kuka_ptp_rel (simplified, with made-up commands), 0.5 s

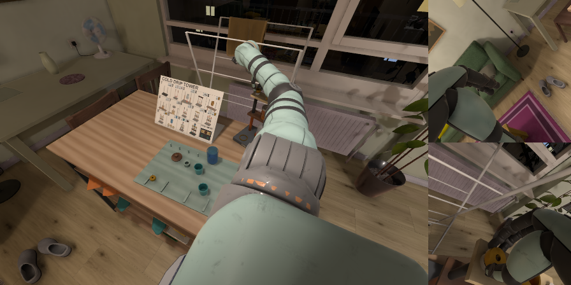R joints 3 78 19 49 66 -111 115, 194 -840 282, 0 0 -100, -57 -82 0, 18, tips 7 24 103, 19 51 105, 4 57 105. L joints 81 86 -47 106 119 -103 73, 462 317 527, 0 0 -100, -100 0 0, 81, tips 13 10 103, 18 -89 104, 3 -90 105. Torso joints 424. Base. Head -63 46. Camera 32 -74 698, 31 -62 -72, -89 -46 1

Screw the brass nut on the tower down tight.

R: PTP_REL {A1 11.92, A2 -0.56, A3 -5.88, A4 -10.39, A5 -3.63, A6 -4.09, A7 7.09}
R: GRIP(21.3)
R: SET_thumb({thumb_x -10.7, thumb_y -33.5, thumb_z 15.3})
R: SET_index({index_x 3.1, index_y 18.3, index_z 6.8})
R: SET_middle({middle_x 0.1, middle_y 20.4, middle_z 8.7})
L: PTP_REL {A1 -0.01, A2 -0.08, A3 -0.02, A4 -0.10, A5 -0.04, A6 0.00, A7 -0.05}
